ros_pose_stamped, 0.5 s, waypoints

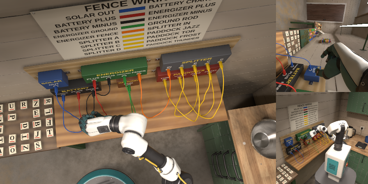R 462 -198 333, 73 37 -58, -33 93 17, 25, tips 15 19 124, 15 75 125, 6 43 74, -10 40 66, -21 39 59. Base. Camera 244 -340 1293, 26 -8 -96, -29 -96 0
pose: {position: {x: 0.4619, y: -0.1979, z: 0.3326}, orientation: {x: -0.112, y: 0.881, z: 0.154, w: 0.433}}
gripper: {position: 0.0246}
thumb: {thumb_x: 0.0152, thumb_y: 0.0193, thumb_z: 0.1244}
index: {index_x: 0.0152, index_y: 0.0746, index_z: 0.1253}
middle: {middle_x: 0.0062, middle_y: 0.0433, middle_z: 0.0742}
ring: {ring_x: -0.0095, ring_y: 0.0402, ring_z: 0.0662}
little: {little_x: -0.0213, little_y: 0.0390, little_z: 0.0592}
base: {forward: 0.0000, left: 0.0000, turn_left: 0.000}

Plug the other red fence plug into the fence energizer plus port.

pose: {position: {x: 0.4644, y: -0.1966, z: 0.3326}, orientation: {x: -0.111, y: 0.881, z: 0.155, w: 0.433}}
gripper: {position: 0.0247}
thumb: {thumb_x: 0.0153, thumb_y: 0.0193, thumb_z: 0.1244}
index: {index_x: 0.0152, index_y: 0.0749, index_z: 0.1259}
middle: {middle_x: 0.0061, middle_y: 0.0433, middle_z: 0.0747}
ring: {ring_x: -0.0095, ring_y: 0.0402, ring_z: 0.0664}
little: {little_x: -0.0208, little_y: 0.0394, little_z: 0.0588}
base: {forward: -0.0001, left: 0.0000, turn_left: 0.000}
